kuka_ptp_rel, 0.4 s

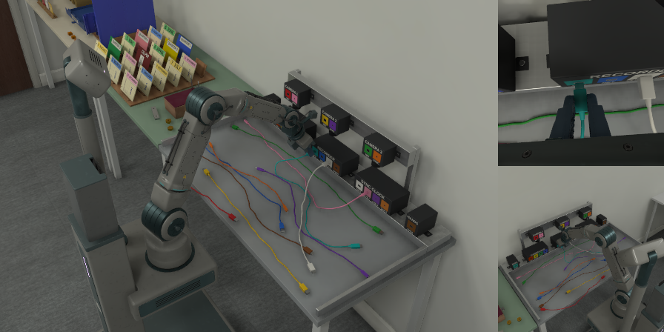R joints -13 26 -8 98 0 27 7, 678 59 69, 49 -1 -87, 0 -100 1, 14. Torso joints 331. Base. Camera -366 -1210 1279, 41 67 -62, 84 -54 -2

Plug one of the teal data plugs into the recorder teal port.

PTP_REL {A1 0.51, A2 1.40, A3 0.30, A4 -2.13, A5 0.26, A6 0.79, A7 -0.35}
GRIP(0.5)
SET_base({forward -0.3, left 0.0, turn_left 0.01})
